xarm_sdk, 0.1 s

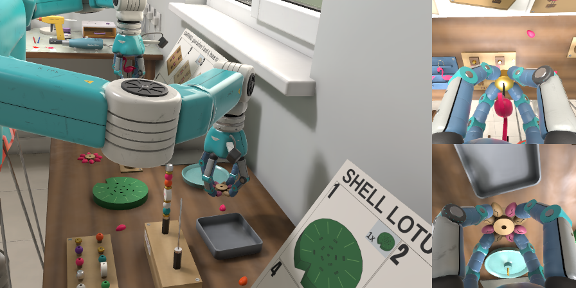R 526 -184 74, 0 0 -100, -62 79 0, 38, tips 0 -26 123, 26 0 122, 0 26 122, -26 0 122. L 373 241 160, 0 0 -100, 73 -68 0, 16, tips 0 15 123, 15 0 123, 0 -15 123, -15 0 123. Base. Camera 285 -955 507, 25 88 -39, 97 -24 9
right.set_servo_cartesian([525.9, -184.0, 73.7, -179.9, 0.2, -141.8])
right.set_gripper_position(257)
right.move_thumb(0.0, -25.6, 122.6)
right.move_index(25.7, 0.0, 122.3)
right.move_middle(0.0, 25.9, 122.4)
right.move_ring(-25.8, 0.0, 122.4)
left.set_servo_cartesian([372.7, 240.7, 159.7, -179.9, -0.2, 47.1])
left.set_gripper_position(111)
left.move_thumb(0.0, 14.9, 122.6)
left.move_index(14.8, 0.0, 122.6)
left.move_middle(0.0, -14.9, 123.4)
left.move_ring(-15.3, 0.0, 122.9)
base.move(0.0, 0.0, 0.0)

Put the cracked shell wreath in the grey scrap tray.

right.set_servo_cartesian([523.7, -232.2, 68.0, -179.9, 0.1, -139.8])
right.set_gripper_position(157)
right.move_thumb(0.0, -17.9, 119.7)
right.move_index(15.4, 0.0, 118.5)
right.move_middle(0.0, 14.7, 118.5)
right.move_ring(-15.0, 0.0, 118.6)
left.set_servo_cartesian([372.7, 240.8, 159.7, -179.9, -0.3, 47.1])
left.set_gripper_position(8)
left.move_thumb(0.0, 6.7, 118.5)
left.move_index(4.8, -1.0, 117.6)
left.move_middle(1.0, -1.7, 117.2)
left.move_ring(-4.3, -1.0, 117.8)
